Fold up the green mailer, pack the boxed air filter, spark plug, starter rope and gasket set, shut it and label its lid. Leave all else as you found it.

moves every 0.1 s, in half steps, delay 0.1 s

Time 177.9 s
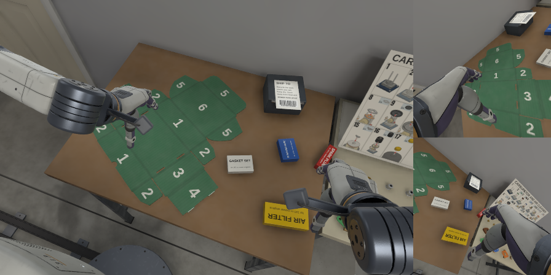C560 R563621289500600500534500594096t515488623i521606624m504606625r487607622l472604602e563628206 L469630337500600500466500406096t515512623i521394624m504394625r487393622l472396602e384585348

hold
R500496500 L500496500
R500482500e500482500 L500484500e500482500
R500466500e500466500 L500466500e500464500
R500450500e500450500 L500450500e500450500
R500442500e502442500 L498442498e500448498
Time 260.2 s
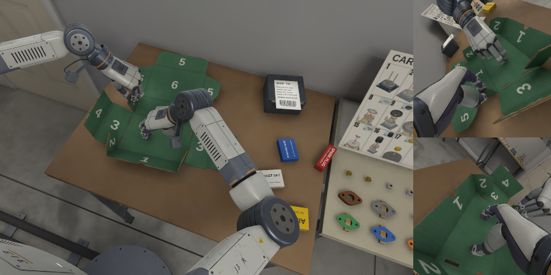C560 R473673351500600502403499524075t516501624i524591625m507592625r490540565l478539559e539635279 L448662381496599511403494523000t514461624i520449625m509449624r490460560l479459554e353607350

L496504476540504503500e471480494
L496508474542504503500
L496512474543506505500r500499498l500499499
L496516474541506505500
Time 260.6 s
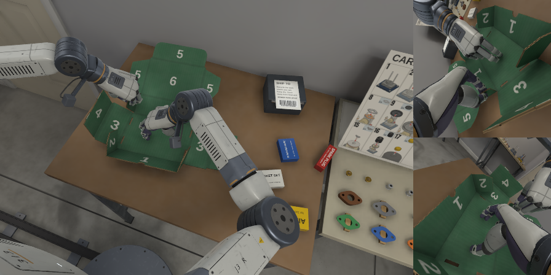C560 R473673351500600502403499524075t516501624i524591625m507592625r490540565l478539559e539635279 L448662378496594535404487523000t514461624i520449625m508449624r490459557l479459552e349604349

L494520474537506505500
L494526472531506506500
L491534467513502507500
R508532497 L489544463494498506500
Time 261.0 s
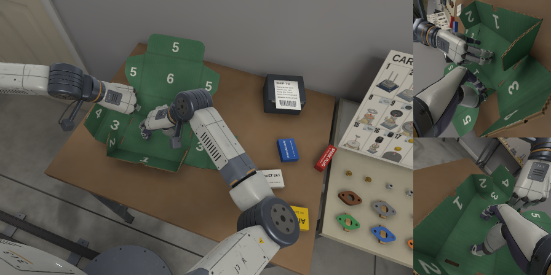C560 R473673351500600502403500524075t515501624i524591625m507592625r490540565l478539559e539635279 L447663372496580559405479523000t514462624i520449625m508450623r490458556l478458551e346606348

R508510497 L489556467483496507500
R506490498 L490562475481496508500
R504486500 L493548491487496507500
R502486502t500499500r500500501l500500501
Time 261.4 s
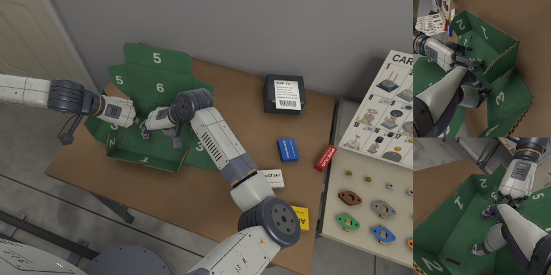C560 R474673350500600501403500524074t515503625i524591625m506593625r490540565l478539559e540635279 L446669365494584553405478523000t516462624i520450625m508450623r490458556l478458551e346608348

hold
hold
Lt501472487i500513494m497509496r499499500
Rl501500500
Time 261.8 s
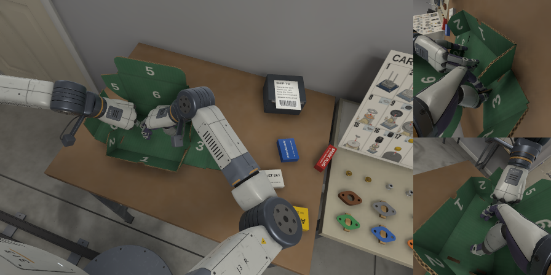C560 R474671350499600501403499523074t515502625i524591625m507592626r490540566l478539560e540634279 L446671365493585552405478523000t516463624i520450625m508450623r490458556l478458551e347609348

Lm499507497
R500502500 Lm501504499
hold
Lt502472487m500506497
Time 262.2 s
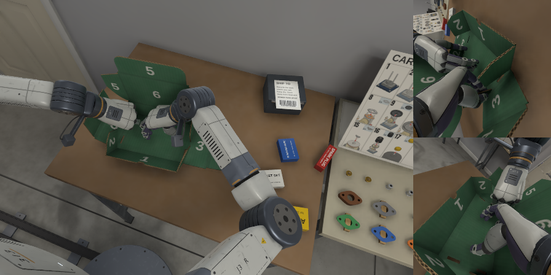C560 R474671350499600501403499523074t515502625i524591625m507592626r490541566l479539560e540634279 L445671365492585552405478523000t515462624i520449625m506451623r490457556l478458551e347609348

hold
hold
R509468493504500504500t500510500i500486501m500488500
R521436482509502509500 Lt501472487m499508497
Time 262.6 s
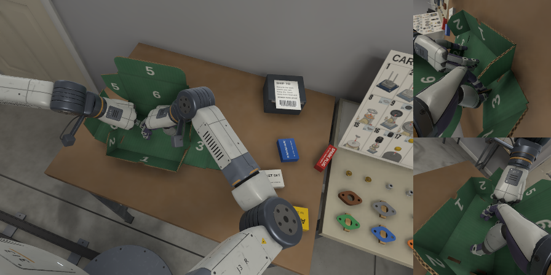C560 R474671350499600501403499523074t515502625i524591625m507591626r490541566l479539560e540634278 L445671365492585552405478523000t515462624i520449625m507450624r490457556l478458551e347609348

R538418469513502513500t500510500i500488500m500488500
R551428458515502513500t500509500m500493500
R562442451517502515500t500509500i500494500m500494500
R568458444517502517500t500504500i500498500m500497500 Lm498508495
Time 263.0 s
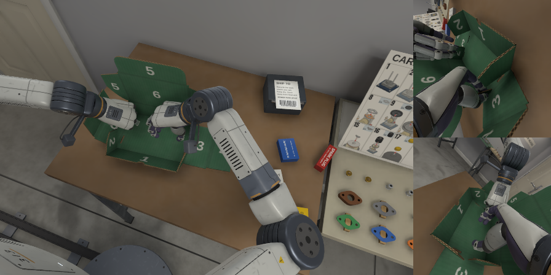C560 R482656344491599510404489524046t515515625i524576625m507577626r490541566l479539560e548631270 L445671365492585552405478523000t515462624i520449625m507450624r490457556l478458551e347609348

R573476440517502517500t500505499i499494499m500494499r500500499l500500499e551488386
R573488440517502517500i500498500m500497500r500499500l500499500
R551498460511502511500t500508499i500495500m500496499r500500499l500500499 Lt501472487m499507497
R521502484504500506500t500499500i500501500m499500500r500500501l500500501
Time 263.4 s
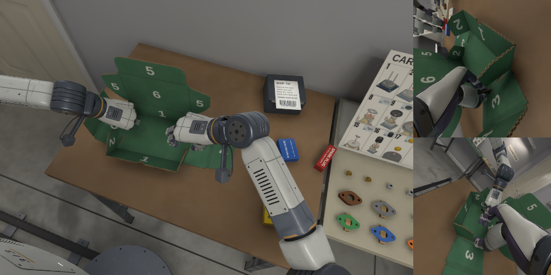C560 R496651332480595523406475524034t515522624i524571625m506571625r490540566l479539559e559628245 L445671365492585552405478523000t515462624i520449625m506450624r490457556l478458551e347609348

R502502502t500499501i500501500m500501500
Lt500472487m500506498
Rl501500500
hold
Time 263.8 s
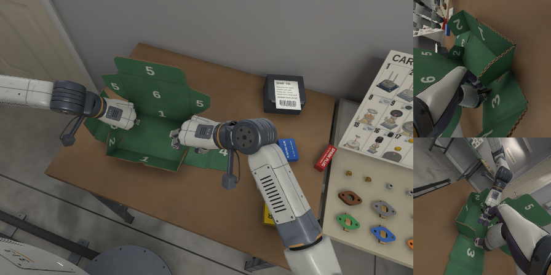C560 R496651332480595523406474523035t515521625i524572625m506572625r490540566l478539560e559628245 L445671365492585552405478523000t514462624i520449625m506450624r490457556l478458551e347609348

Lm499507496
hold
hold
R496516506t500507500i500495500m500495500 Lm500505498
R495530510
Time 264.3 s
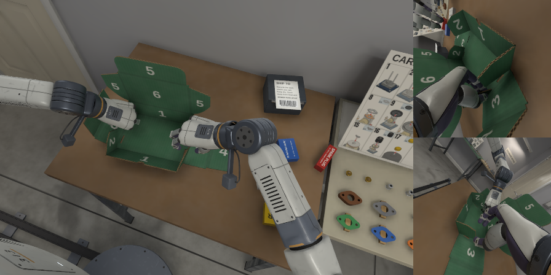C560 R496651332480595523406474523035t515521625i524572625m506572625r490540566l479539560e559629245 L445671365492585552405478523000t514462624i520449625m505450624r490457556l478458551e347609348

R493540515t500507500i500495500m500495500
R493540515t500506500i500495500m500495500
R493540515t500505500i500495500m500495500
R493538513t500506500i500495500m500495500
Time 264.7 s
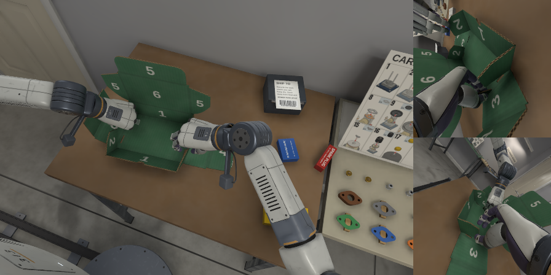C560 R495657334479595523406474523021t515529625i524566626m506566625r490540566l479539560e557631246 L445671365492585552405478523000t514462624i520449625m505450624r490457556l478458551e347609348

R493526511t500506500i500494500m500495500
Rt500506500i500494500m500495500
R496502502t500506500i500494500m500495500
R496500502t500506500i500494500m500495500
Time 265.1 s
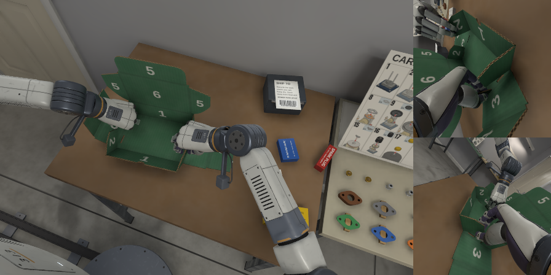C560 R494662336479595523406474523008t515536625i524559626m506559625r490540566l479539560e555634247 L445671365492585552405478523000t514462624i520449625m505450624r490457556l478458551e347609348

Rt500505499i500494500m500495500
R496502502t500502499i500499499m500495500 Lt499472487m500506497
R496502502t500508497i499495498m500497498r500500499
R496502502t502519493i497491496m499494496r500500497l500500498
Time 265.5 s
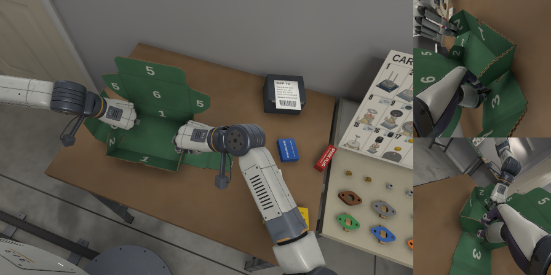C560 R493662336480595523406474523000t515539625i524555626m507554626r490540566l479539560e555634247 L445671365492585552405478523000t514462624i520449625m505450624r490457556l478458551e347609348

R496502504t503529487i497487494m499490493l500500497
R496502504t504530486i496485494m499488493r500500497l501500497
R501508512496500502500m499487493r500500497l501501497
R504516522492498503500t504528487r500500497
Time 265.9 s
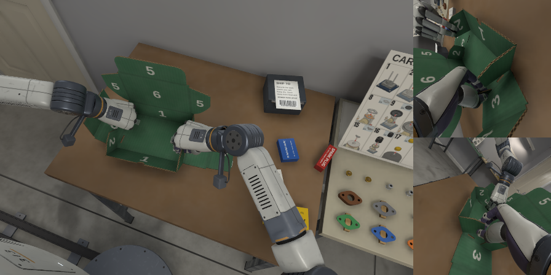C560 R492662336480595523406474523000t515542624i524554625m507555625r490540563l479539557e555634248 L445671365492585552405478523000t514462624i520449625m506450624r490457556l478458551e347609348

R506520530486496503500r500500497l500500498
R506524530482494503500r500500497l500500498
R508528527480494504500
R508530527480494506500t503526487i497484493m497486492r500501497l500501498
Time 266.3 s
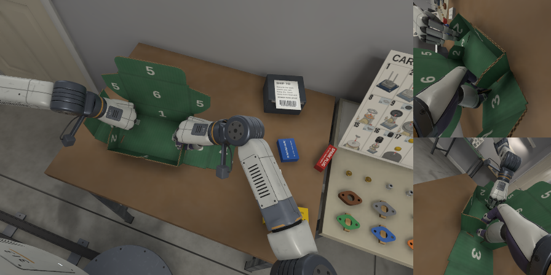C560 R493665340477596514406474523000t516543624i523555626m508555626r490540559l479540554e552636256 L445671365492585552405478523000t514462624i520449625m506450624r490457556l478458551e347609348

R506534526480496506500
R506534522480496504500
R503532514t502525488m497485491r500501499l500501499
R503528508494498500500
